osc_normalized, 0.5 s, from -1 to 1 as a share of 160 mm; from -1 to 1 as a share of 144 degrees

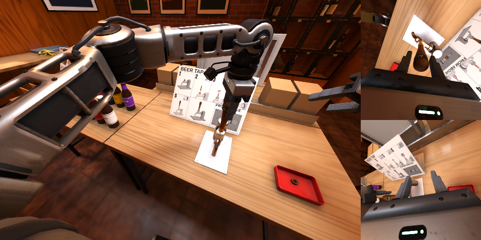R 483 -289 315, 71 21 -67, -8 -92 -37, 50. L 473 -53 246, 0 0 -100, 98 19 0, 46. Base. Camera 121 21 495, 72 19 -67, 25 -97 0

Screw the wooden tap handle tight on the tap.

[0.000, 0.000, 0.000, 0.000, 0.000, 0.000, 0.09, -0.001, -0.001, 0.002, -0.001, 0.003, -0.043, 1.00, 0.000, 0.000, 0.000]
